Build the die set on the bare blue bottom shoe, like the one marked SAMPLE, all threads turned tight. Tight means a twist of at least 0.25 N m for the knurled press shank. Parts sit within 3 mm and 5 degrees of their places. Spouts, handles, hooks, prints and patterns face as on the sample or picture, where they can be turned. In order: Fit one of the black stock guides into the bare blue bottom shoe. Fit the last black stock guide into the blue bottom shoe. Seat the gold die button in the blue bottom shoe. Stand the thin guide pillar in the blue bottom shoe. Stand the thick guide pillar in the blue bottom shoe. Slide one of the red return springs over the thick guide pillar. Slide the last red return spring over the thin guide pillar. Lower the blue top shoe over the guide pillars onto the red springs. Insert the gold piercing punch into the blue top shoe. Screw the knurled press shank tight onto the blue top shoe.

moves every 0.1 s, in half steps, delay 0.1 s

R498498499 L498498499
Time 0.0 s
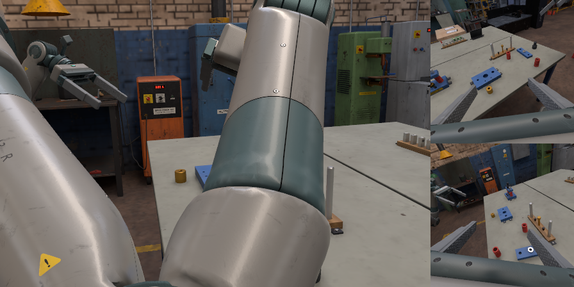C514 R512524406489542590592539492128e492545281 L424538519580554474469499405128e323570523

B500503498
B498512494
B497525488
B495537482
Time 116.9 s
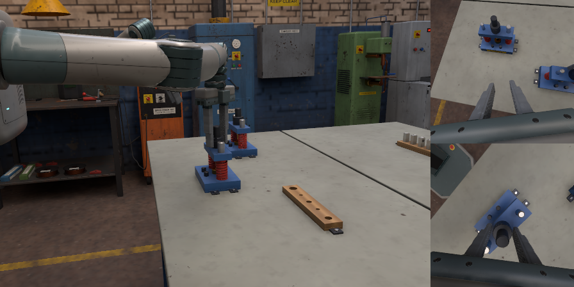C514 R499573526500600500560500580052e479509443 L464547583537591521549500413037e381509626

R499498497500376500500
R496498498500414500500
hold
hold
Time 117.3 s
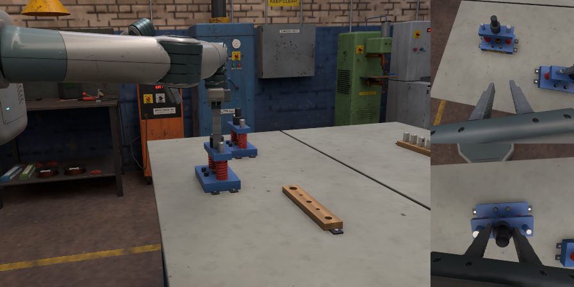C514 R499573526500600500493500600052e479507443 L464547583537591521549500413037e381509626

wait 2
R499496497500500500460
R499496497500500500460
R499498497500500500460
hold
R497498496
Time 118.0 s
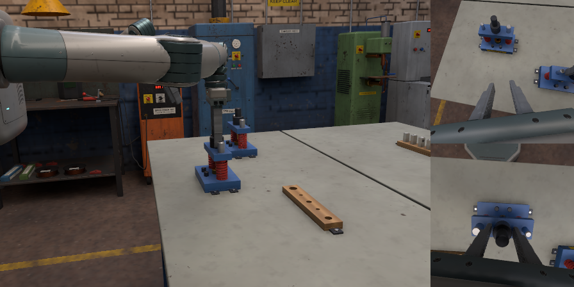C514 R499573526500600499487501599052e479507443 L464547583537591521549500413037e381509626

R497498496502500501460
R497498496502510501490
R497498496500550500490
R497498496500592500490
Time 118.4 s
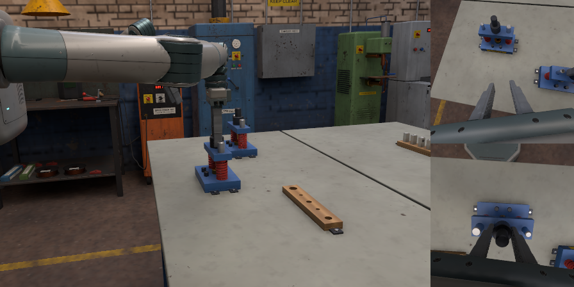C514 R499573526500600500488500599042e479507443 L464547584537591521549500413037e381509626

R497498496500622500500e496516507
R497498496500634500500
R497498496500636500500
R497498496500638500500
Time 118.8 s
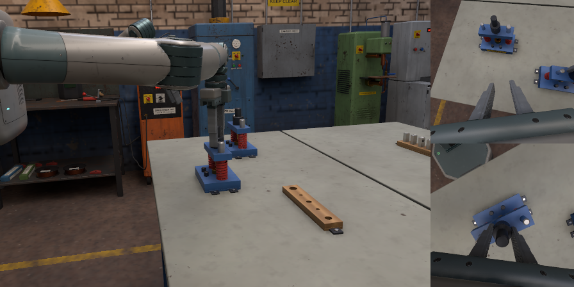C514 R499573526500600500547500588042e479509443 L464547583537591521549500413037e381509626

R499498497500638500500
R499498497500638500500
R499498497500638500500
R499498497500638500500
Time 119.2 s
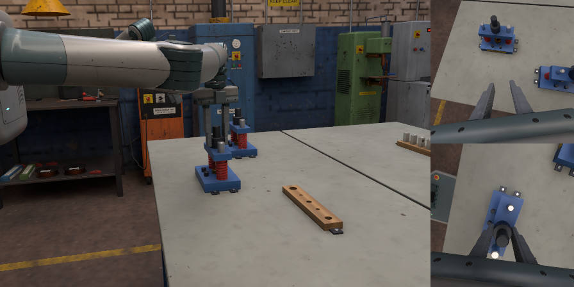C514 R499573526500600500596500527042e479510443 L464547583537591521549500413037e381509626

R499498497500638500500
R499498497500638500500e495518511
R499498497500638500500
R499498497500638500500
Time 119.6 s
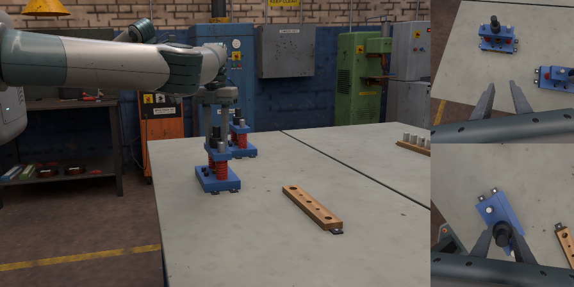C514 R499574526500600500586500449042e479512443 L464547583537591521549500413037e381509626

R499498497500638500500
R499498497500638500500
R499498497499636502500
R499498497499636502500
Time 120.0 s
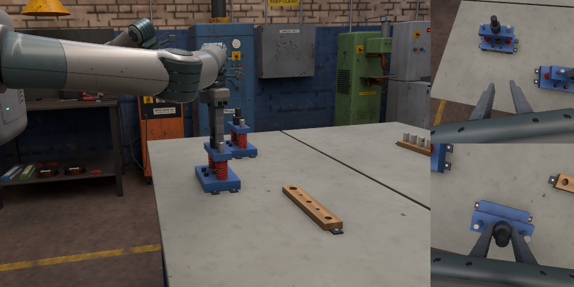C514 R499574526500600500522500403042e478515444 L464547583537591521549500413037e381509626

R499498497500638500500
R499498497500632500500
R499498497500610500500e492520512
R499498497500584500500
